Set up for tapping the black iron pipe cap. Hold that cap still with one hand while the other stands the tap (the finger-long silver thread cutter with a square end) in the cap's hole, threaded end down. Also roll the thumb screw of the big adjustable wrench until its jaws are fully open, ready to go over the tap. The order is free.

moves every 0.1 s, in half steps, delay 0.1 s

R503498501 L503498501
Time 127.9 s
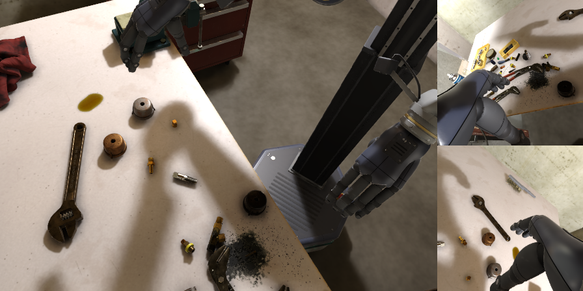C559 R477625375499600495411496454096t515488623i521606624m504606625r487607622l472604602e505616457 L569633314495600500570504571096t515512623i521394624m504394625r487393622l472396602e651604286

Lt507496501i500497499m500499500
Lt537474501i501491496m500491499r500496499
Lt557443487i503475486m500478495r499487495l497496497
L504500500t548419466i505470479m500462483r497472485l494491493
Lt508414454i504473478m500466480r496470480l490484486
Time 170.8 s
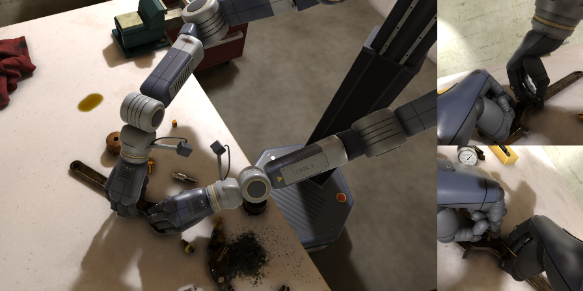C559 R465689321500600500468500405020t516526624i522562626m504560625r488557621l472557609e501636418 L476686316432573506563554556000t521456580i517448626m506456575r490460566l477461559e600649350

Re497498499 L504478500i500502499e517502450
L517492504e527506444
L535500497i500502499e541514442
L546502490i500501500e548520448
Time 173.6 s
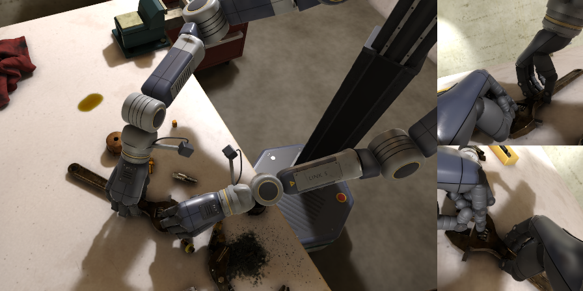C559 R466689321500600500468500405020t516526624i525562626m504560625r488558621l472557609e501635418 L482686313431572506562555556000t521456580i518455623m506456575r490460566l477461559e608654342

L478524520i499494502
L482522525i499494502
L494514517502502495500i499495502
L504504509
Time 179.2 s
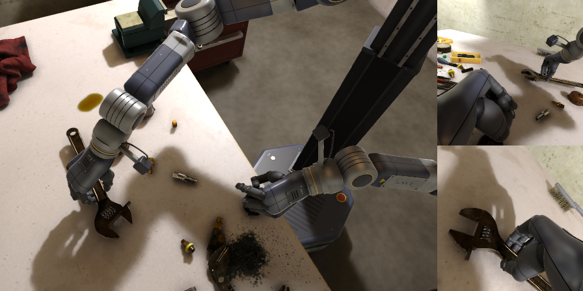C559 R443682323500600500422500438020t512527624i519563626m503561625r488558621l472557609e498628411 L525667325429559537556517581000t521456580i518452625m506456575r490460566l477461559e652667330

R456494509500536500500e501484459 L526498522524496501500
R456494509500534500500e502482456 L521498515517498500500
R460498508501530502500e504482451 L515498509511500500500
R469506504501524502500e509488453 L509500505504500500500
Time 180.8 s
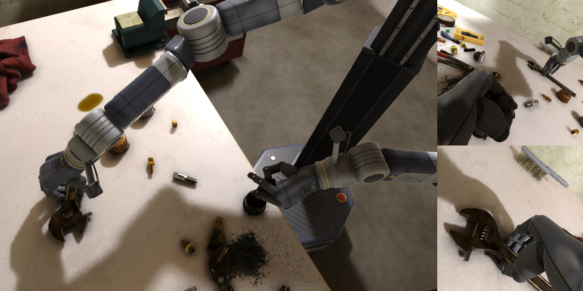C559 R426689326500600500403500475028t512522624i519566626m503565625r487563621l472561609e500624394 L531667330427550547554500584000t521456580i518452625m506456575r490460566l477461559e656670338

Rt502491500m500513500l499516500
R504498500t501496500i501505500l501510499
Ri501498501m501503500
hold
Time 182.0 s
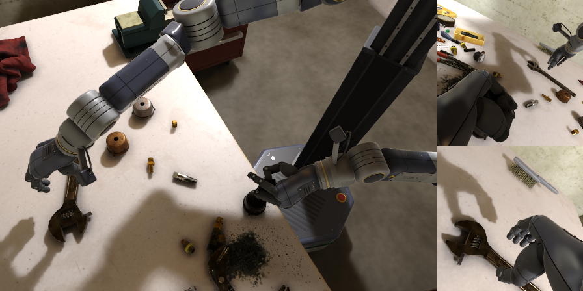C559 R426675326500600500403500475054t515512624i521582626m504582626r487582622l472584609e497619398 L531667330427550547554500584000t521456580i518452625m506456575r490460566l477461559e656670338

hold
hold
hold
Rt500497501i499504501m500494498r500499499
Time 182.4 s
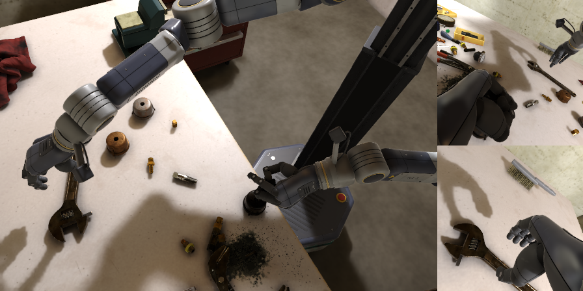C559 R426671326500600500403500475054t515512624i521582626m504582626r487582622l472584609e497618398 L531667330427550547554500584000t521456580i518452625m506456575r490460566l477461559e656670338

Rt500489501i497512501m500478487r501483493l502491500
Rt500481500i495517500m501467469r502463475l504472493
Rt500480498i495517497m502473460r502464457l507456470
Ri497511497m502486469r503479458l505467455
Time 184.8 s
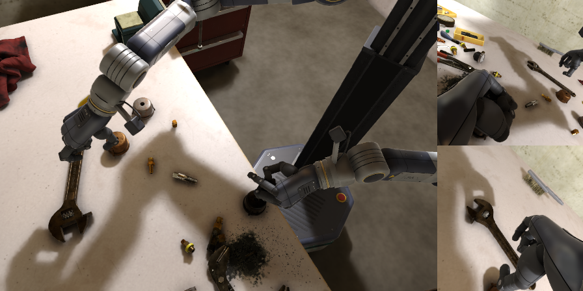C559 R443668342499600500415499447027t516516608i516574608m506544575r490540566l479539560e497625429 L531666330427550547554500584000t521456580i518452625m506456575r490460566l477461559e656670338

R576496534501462497500t500502499i500498499m500500499
R579504514501462497500t500505498i501493497m500500497r500500498l500500498
R582514495502464499500t500499500i500499500m500499500r499500500l500500499e514510524
R584520479500464500500t500501500i500498500m500500501
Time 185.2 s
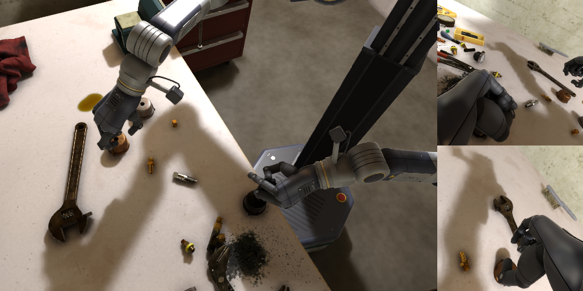C559 R459667350499600500434499425016t517525606i517567607m506544573r490540566l479539559e503629443 L531667330427550547554500584000t521456580i518452625m506456575r490460566l477461559e656670338

R584522473499464498500t500500501i499503501r500500501l500500501
R581526470501466497500
R573528473500470500500i500502501
R558536479500476500500e506516493
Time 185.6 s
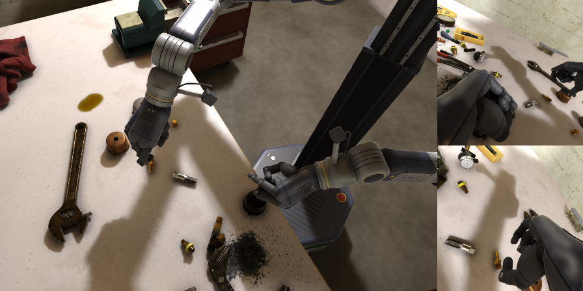C559 R477672344500600500456500410015t517526606i517568607m506544574r490540566l479539559e505633444 L531667330427550547554500584000t521456580i518452625m506456575r490460566l477461559e656670338

R542542485500484500500e507516495
R525544492500492500500e509518496
R512542497500496500500
R503530501
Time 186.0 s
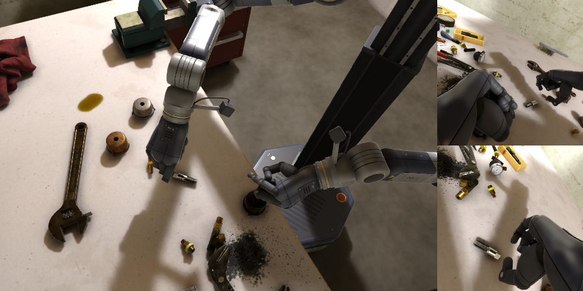C559 R486680341500600500468500405015t517526606i517568608m506544574r490540566l479539559e507637442 L531667330427550547554500584000t521456580i518452625m506456575r490460566l477461559e656670338

R503518501
R503508501
hold
hold
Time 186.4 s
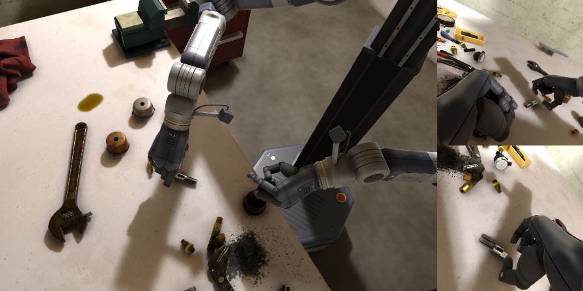C559 R486687341500600500469500405015t517526606i517568608m506544574r490540566l479539559e508639442 L531667330427550547554500584000t521456580i518452625m506456575r490460566l477461559e656670338

hold
R503506501
R503516501500498500500
R503522501
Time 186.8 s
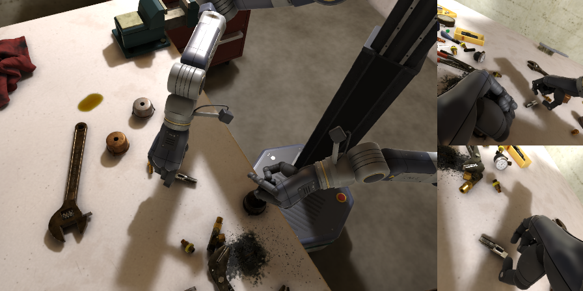C559 R486687341500600500469500405015t517526606i517568608m506544574r490540566l479539559e508640442 L531667330427550547554500584000t521456580i518452625m506456575r490460566l477461559e656670338

R502524499500498500500
R502522499
R503514501
R503506501
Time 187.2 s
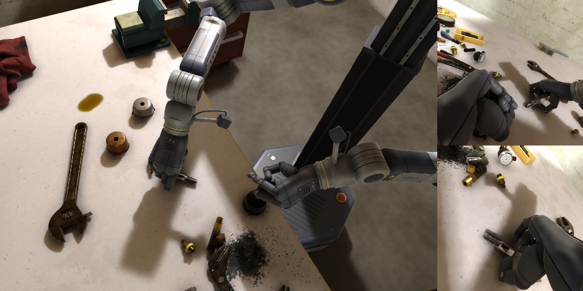C559 R486693341500600500470500405015t517526606i517568608m506544574r490540566l479539559e510642442 L531667330427550547554500584000t521456580i518452625m506456575r490460566l477461559e656670338

R503500501
hold
Rt501504500i500496500
Rt501505500i500495500
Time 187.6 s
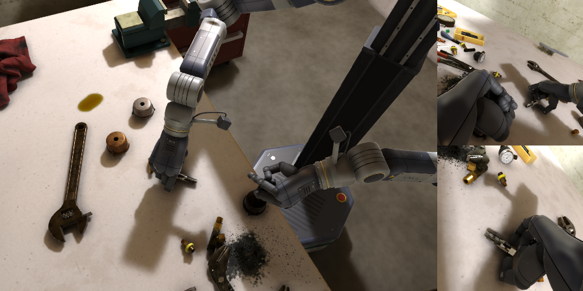C559 R486694341500600500470500405015t517526606i517568608m506544574r490540566l479539559e510642442 L531667330427550547554500584000t521456580i518452625m506456575r490460566l477461559e656670338

Ri501495500
Ri500495500
Rt500501500i500495500
Rt500502500i500495500
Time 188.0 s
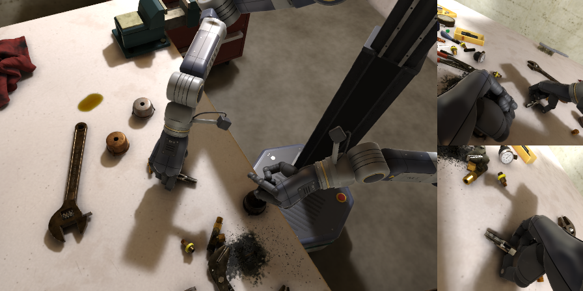C559 R486694341500600500470500405007t517531606i518562608m506544574r490540566l479539559e510642442 L531667330427550547554500584000t521456580i518452625m506456575r490460566l477461559e656670338

Rt500503500i501495500
Rt500503500i501495500
Ri501495500
Rt500501499i500498499
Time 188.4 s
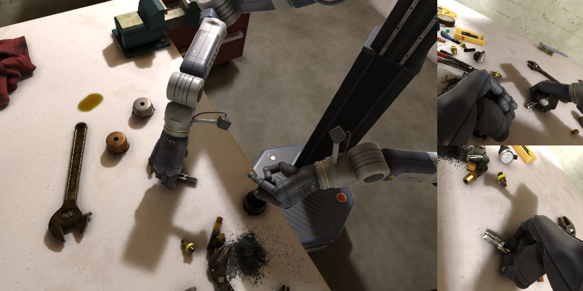C559 R486694341500600500470500405003t517533606i519557608m506544574r490540566l479539559e510642442 L531667330427550547554500584000t521456580i518452625m506456575r490460566l477461559e656670338

Rt500503497i500497497m500500497r500500498l500500498
Rt501506496i501495496r500500497l501500497
Rt501505497m500500497r500500497
Rt501505498i501494497m500500497r500500497l501501497
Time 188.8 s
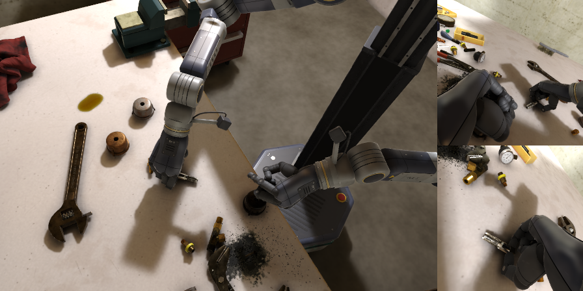C559 R486694341500600500470500405000t517534605i519556607m506544572r490540564l479539558e510642442 L531667330427550547554500584000t521456580i517452625m506456575r490460566l477461559e656670338

Rm500500497r500500497
Rm500500497r500500497l500500498
Rm500500497r500500497l500500498
Ri501495498m500500497l500500498
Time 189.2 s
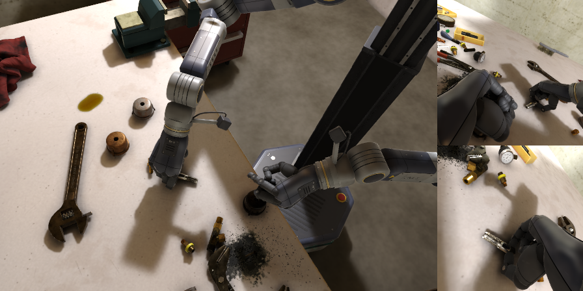C559 R486694341500600500470500405000t518534606i519556607m507544568r490540561l479540555e510642442 L531667330427550547554500584000t521456580i518452625m506456575r490460566l477461559e656670338

R504492500t500503499i501496499m500500497r500501497l500501498
R504484500t500502499i501497499r500501499
R506476500i500497499r500502500
R508472499t500501499m500500501l500500501
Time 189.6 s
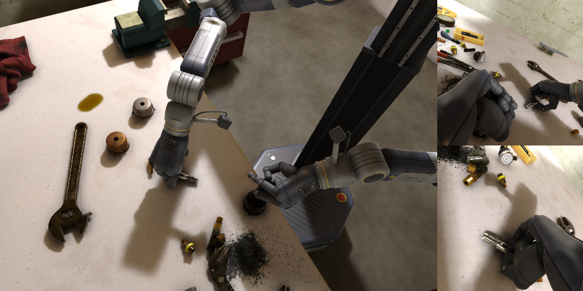C559 R486692341500600500470500405001t518534606i519556608m507544565r490541558l479541552e510642442 L531667330427550547554500584000t521456580i518452625m506456575r490460566l477461559e656670338

R512470497i500498499m500500502r499500502l500500502
R516472496m500500503e490488497
R517474495m500500503r500499502l501499502e490488497
R520476496m500500503r500500502l501499502e492492497
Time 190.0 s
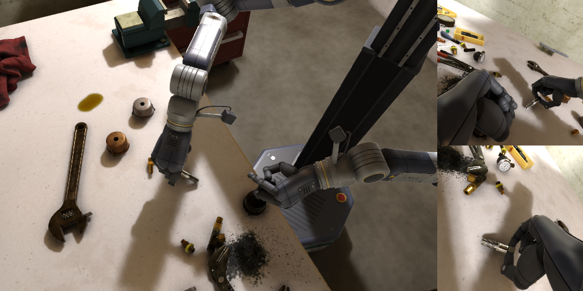C559 R488686340500600500470500405001t518534606i518557608m507544566r490541560l478541554e508640442 L531667330427550547554500584000t521456580i518452625m506456575r490460566l477461559e656670338

R518482497r500500502
R514488497m500500502l500500501
R508492499t500500499r500500501l500500501
hold
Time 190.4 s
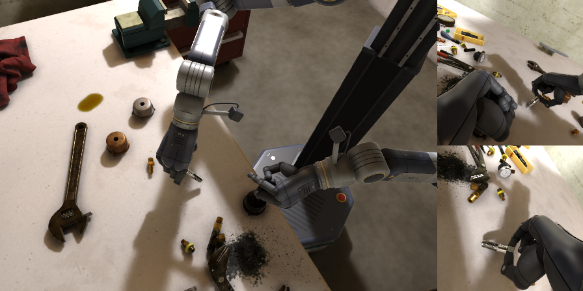C559 R491683339500600500470500405001t518534606i518557608m507544569r490541562l479540556e507639442 L531667330427550547554500584000t521456580i518452625m506456575r490460566l477461559e656670337

hold
Rt500501500
Rm500500501r500500501
R502494499t500505498i501494497m499500500r500499500
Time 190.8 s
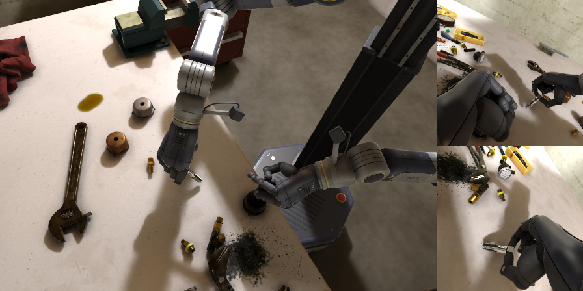C559 R492682339500600500470500405001t518533606i518556608m507544570r490541562l478540556e507639441 L531667330427550547554500584000t521456580i518452625m506456575r490460566l477461559e656670337

R502490499t501508496i502491495m500500497r500500498l500501498
R503484501t501510495i502490494r500500497l501501498
R504476500i502489494m500500497l501501498
R504464500m500500497r500501497l500501498
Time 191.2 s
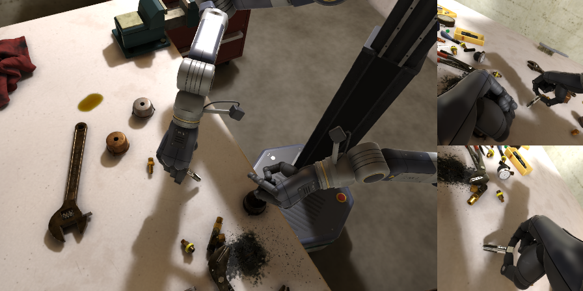C559 R491681339500600500470500405001t518534607i519556609m506544569r490541561l478540555e507638441 L531667330427550547554500584000t521456580i518452625m506456575r490460566l477461559e656670337

R503454501m500500497l500500498
R503442501m500500497r500501497l500500498
R503434501e479464496
R503436501m500501498r500501498l500501499e479462496
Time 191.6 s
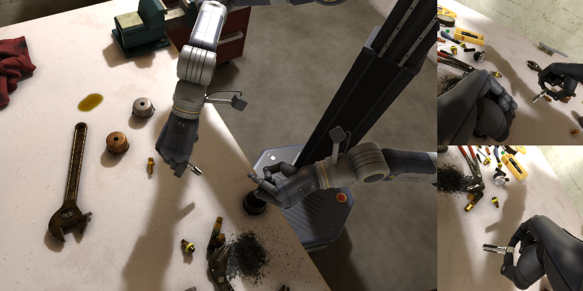C559 R492673339500600500470500405001t518534607i518556609m506544565r490542558l478541553e504634441 L531667330427550547554500584000t521456580i518452625m506456575r490460566l477461559e656670337

R504442500e483468494
R504456500
R503472501
R503486501
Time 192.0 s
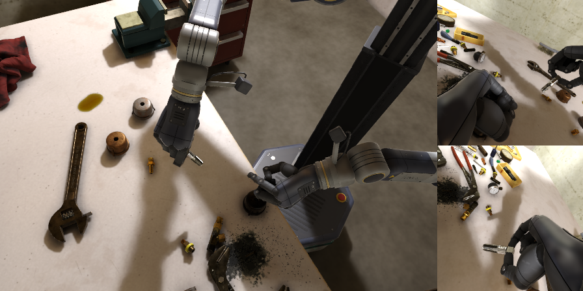C559 R492659339500600500470500405002t518534607i518556609m506545562r490543556l478542551e501627440 L531667330427550547554500584000t521456580i517452625m506456575r490460566l477461559e656670338

hold
hold
hold
hold
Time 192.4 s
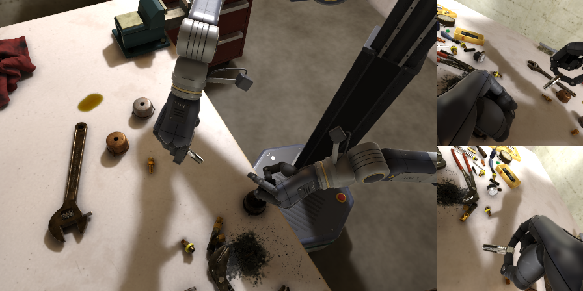C559 R492658339500600500470500405002t518534607i518556609m506545562r490543556l478542551e500626440 L531667330427550547554500584000t521456580i518452625m506456575r490460566l477461559e656670338

hold
Lt500500508i499492502m500500504
Lt498507527i500473504m499498520
Lt496530541i502461503m498478541l501500500
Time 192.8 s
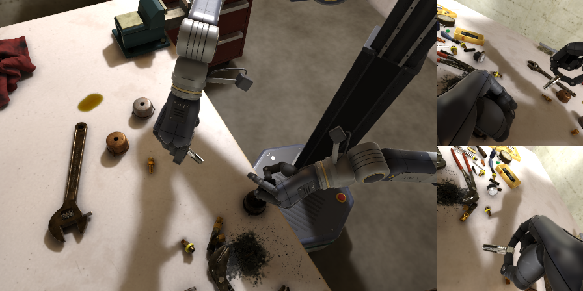C559 R492658339500600500470500405002t518534607i518556609m506545562r490543556l478542551e500626440 L531667330427550547554500584000t521456582i517450625m506457576r490460566l477461559e656670338

Lt495553532i504458499m500445543
Lt496547514i506472497m501448526l501500500
Lt498525501i505483496m502462507
Lt499509498m501484500
